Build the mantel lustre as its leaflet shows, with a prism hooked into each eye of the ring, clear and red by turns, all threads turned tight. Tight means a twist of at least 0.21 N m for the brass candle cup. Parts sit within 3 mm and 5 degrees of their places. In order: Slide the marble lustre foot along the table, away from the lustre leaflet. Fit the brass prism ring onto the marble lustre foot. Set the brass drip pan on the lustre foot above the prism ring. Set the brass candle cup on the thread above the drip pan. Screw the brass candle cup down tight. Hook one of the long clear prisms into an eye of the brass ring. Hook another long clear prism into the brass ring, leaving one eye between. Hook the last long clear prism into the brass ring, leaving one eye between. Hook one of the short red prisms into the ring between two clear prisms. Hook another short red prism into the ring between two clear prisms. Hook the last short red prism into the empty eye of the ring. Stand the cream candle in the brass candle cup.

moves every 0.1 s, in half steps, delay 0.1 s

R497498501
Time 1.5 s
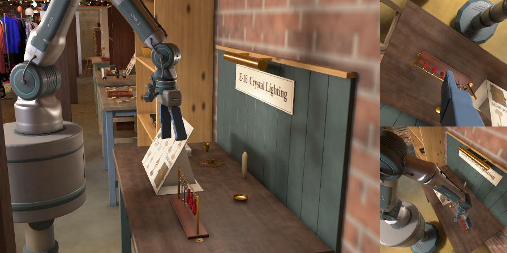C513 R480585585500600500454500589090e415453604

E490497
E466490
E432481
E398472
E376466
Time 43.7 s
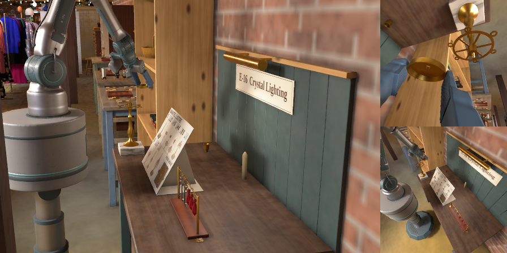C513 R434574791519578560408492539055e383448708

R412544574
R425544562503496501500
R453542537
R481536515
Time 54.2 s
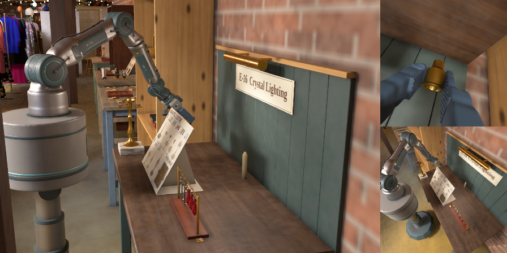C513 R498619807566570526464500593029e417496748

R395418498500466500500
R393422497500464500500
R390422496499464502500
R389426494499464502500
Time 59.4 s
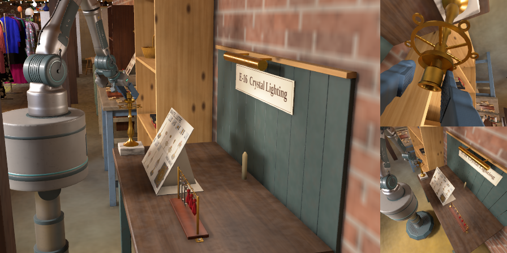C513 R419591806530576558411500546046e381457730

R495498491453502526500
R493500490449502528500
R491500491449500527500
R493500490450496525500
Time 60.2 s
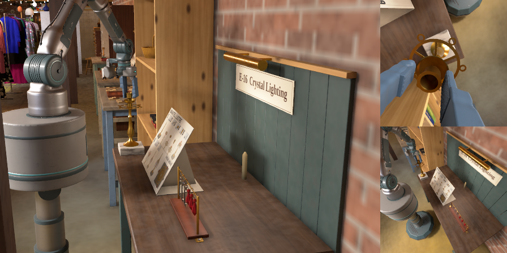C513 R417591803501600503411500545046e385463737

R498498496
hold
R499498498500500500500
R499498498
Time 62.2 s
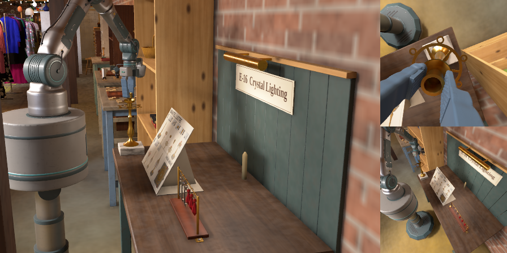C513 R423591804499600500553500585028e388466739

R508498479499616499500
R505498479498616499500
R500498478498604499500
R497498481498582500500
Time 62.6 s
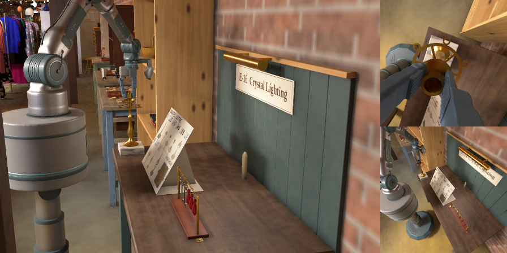C513 R425591802500600501598500518028e389465738

R498498484498552500509
R496498488498524500500
hold
hold
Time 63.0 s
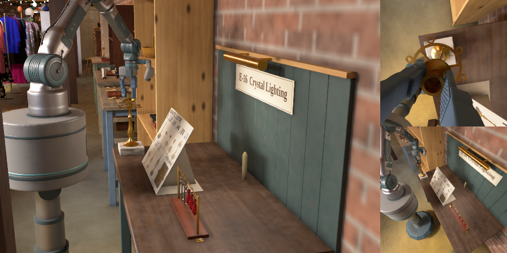C513 R425591800500600500597501476032e389464737

hold
hold
R500498500500486500500
R504496501502466500500
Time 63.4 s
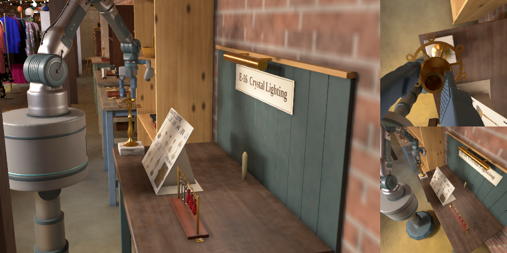C513 R425591799500600500597500476038e389465737

R505496505502436500500
R501496510500408500500
R496498514500392500500
R491498515500386500500
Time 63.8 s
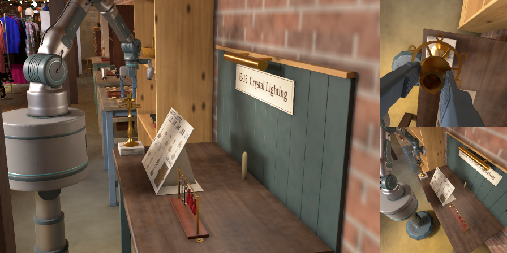C513 R426591801500600500598500518038e390465738

R489498511502384501500
R487496508502384501500
R484496504501386501500
R482496502500386500500
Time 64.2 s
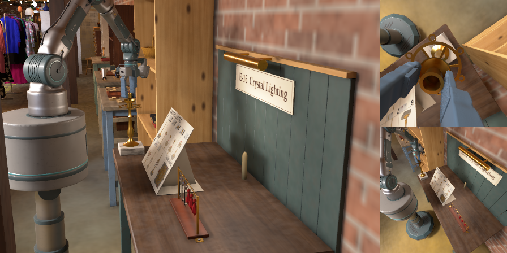C513 R424591804500600500554500584038e389466739

R480498499500386500500
R481498495502384500500
R482498491502384502500
R485496488500386502500
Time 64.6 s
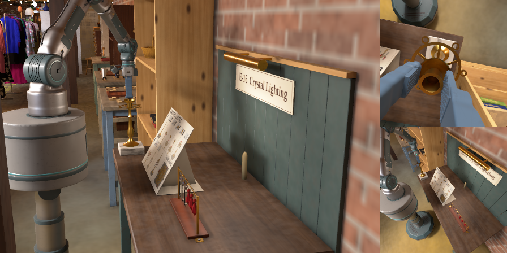C513 R420591805500600500476500597038e387466740

R486496487500386500500
R488496483500384500500
R490498479500384500500
R496498480500386500500
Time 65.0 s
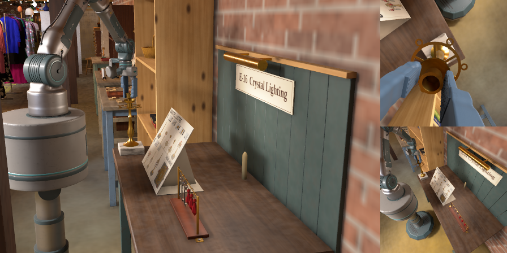C513 R418591803500600500412500548038e385464738

R500498479501386502500
R502496480498384502500
R504496480500384500500
R508498482500386500500
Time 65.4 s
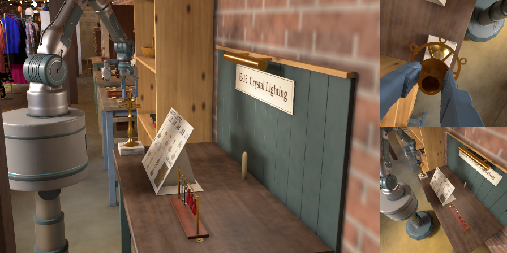C513 R417591799500600500405500468038e385463736

R512498484500386500500
R514498488500386500500
R516496491500384500500
R515496493500384500500
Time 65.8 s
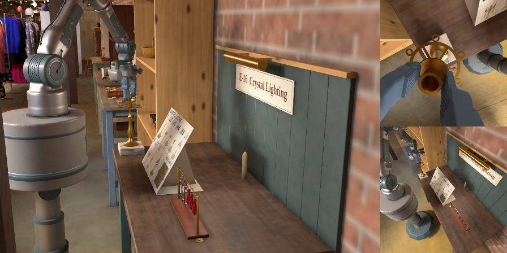C513 R420591796500600500458500409038e386462735

R516496497500384500500
R516498500500386500500
R514498503500398498500
R511498505501420498500
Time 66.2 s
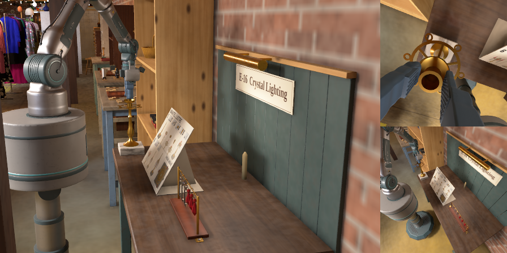C513 R423591796500600500539500408038e388463735

R505498503500448500500
R501498498502476501500
hold
R499496496
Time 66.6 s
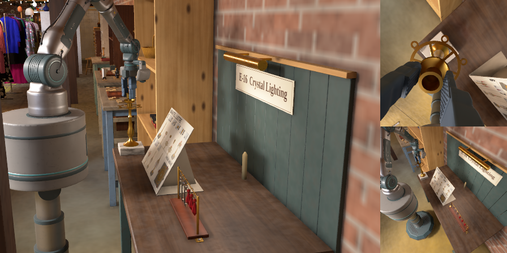C513 R425591797500600500572500431038e389464736

hold
R497496500499500499488
R497498503
R494498503
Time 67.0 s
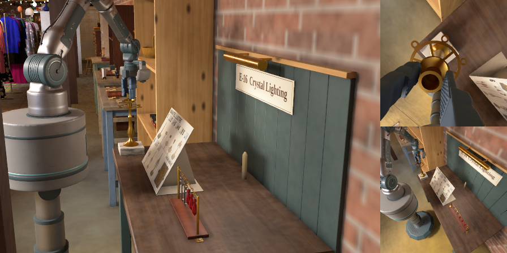C513 R425591797500600500572500431037e389464736

R499498499
R499496496501514499500
R497496494501536499500
R493496493500564500500
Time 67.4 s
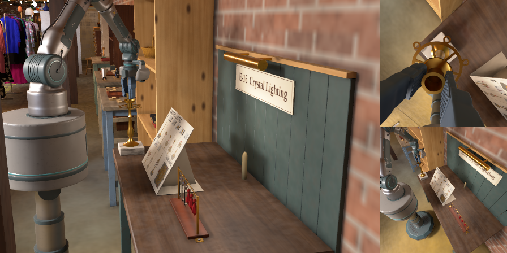C513 R424591798500600500570500429029e388464736

R491496492500590500500
R488496492500608500500
R487496495500614500500
R486496497500616500500
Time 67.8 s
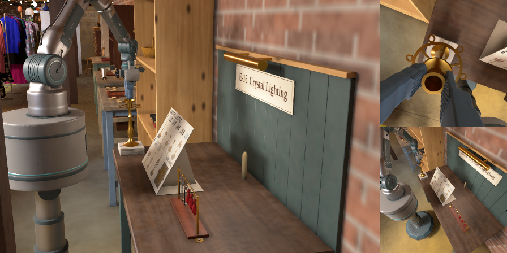C513 R422591797501600500519500402029e387463736

R486496500500616500500
R488496503500616500500
R489498505501616502500
R490498507501616502500
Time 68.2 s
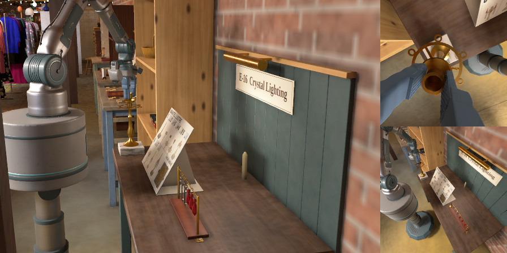C513 R420591798501600499441500419029e386463736

R493498507501614501500
R497498510500614500500
R499498510500616500500
R501498510502616500500
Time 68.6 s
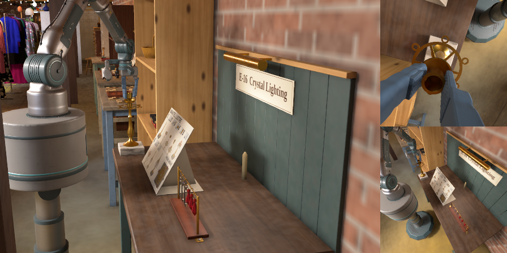C513 R418591800500600499401500488028e386463737

R505498510502616500500
R507498508502616499500
R510498506502616499500
R511498504502614499500
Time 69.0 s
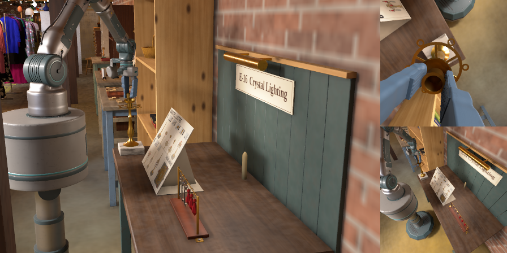C513 R419591803499600499424500565028e386465739

R512498501501614498500
R514498498501616498500
R514498495500616498500
R512498493500614498500
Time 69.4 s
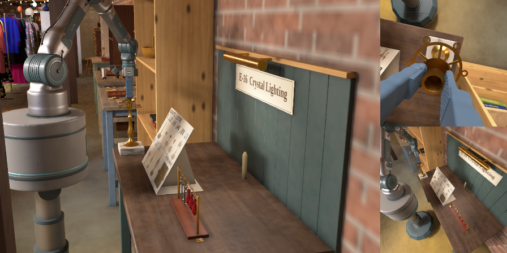C513 R422591804499600500496500600028e388466739

R512498490500614498500
R510498488499616498500
R509498485499616498500
R506498483499614499500
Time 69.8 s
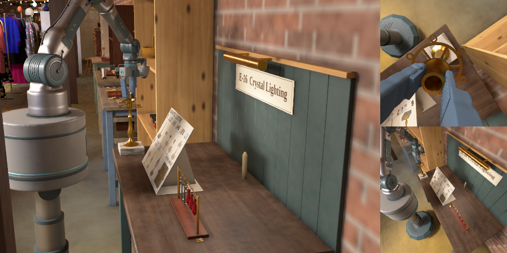C513 R424591803500600501571500571028e389466739

R504498483498614499500
R502498484498602499500
R500498486500582500500
R498498490500552500510
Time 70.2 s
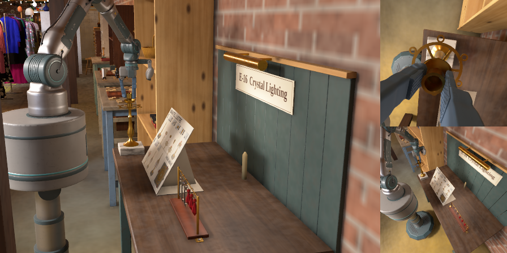C513 R425592801500600500600500500028e389465738

R499498494500524498500
hold
hold
R500496498500486500500
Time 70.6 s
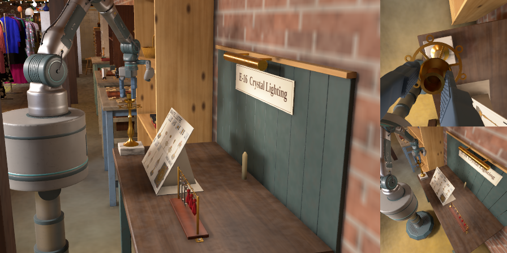C513 R425592800501600500597499476039e389465737

R504496501500466500500
R505496505500436500500
R501498510500408500500
R496498514500392500500
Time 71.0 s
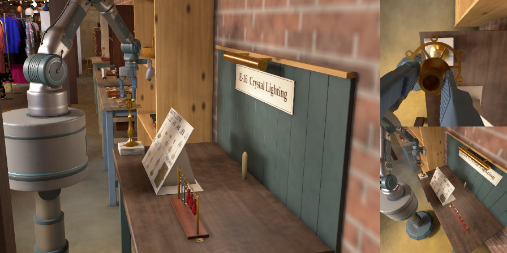C513 R426592800501600500600499499039e389465738

R492498513500386500500
R489496511500384500500
R487496508502384501500
R483496506501386501500
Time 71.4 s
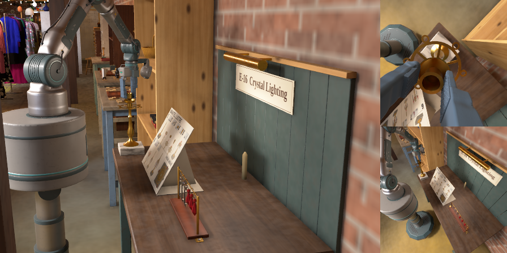C513 R425592804500600500571500571039e389466739

R481498503501386502500
R480496499500384500500
R483496495500384500500
R484496491500386500500
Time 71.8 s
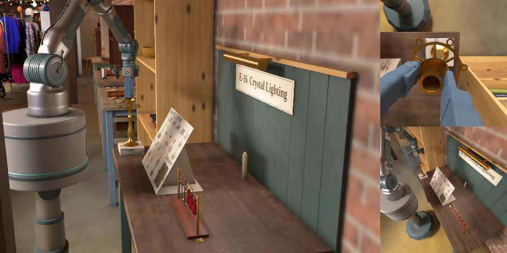C513 R421591805500600500486500599039e387466740

R485498488500386502500
R485498486499386502500
R488498483500384500500
R492496481501384502500
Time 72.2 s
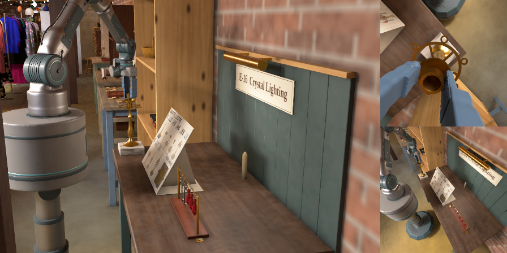C513 R419592803500600500424500565039e386465739

R493496479501384502500
R498496480500386500500
R502498480500386500500
R506498481500386500500
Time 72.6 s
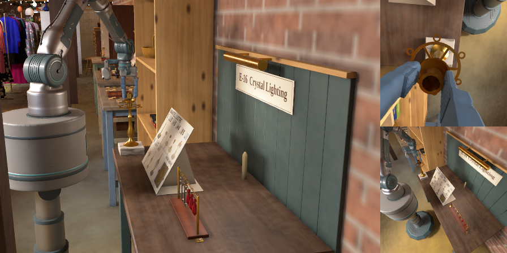C513 R417591800500600500401500489039e385463737

R508498482500384500500
R512496484500384500500
R514496488500386500500
R516498491500386500500
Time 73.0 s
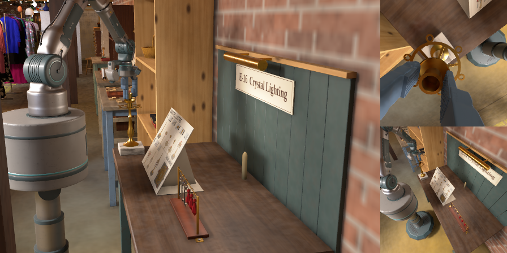C513 R419592797500600500441500419039e386462735

R515498493499384498500
R516498496500384498500
R516496500500386500500
R514498503500398500500
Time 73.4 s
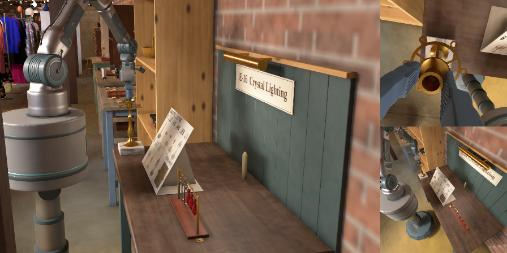C513 R422592796500600500519500402039e388463735

R511498505500418500500
R505498503500448500500
R501496498500476500500
hold
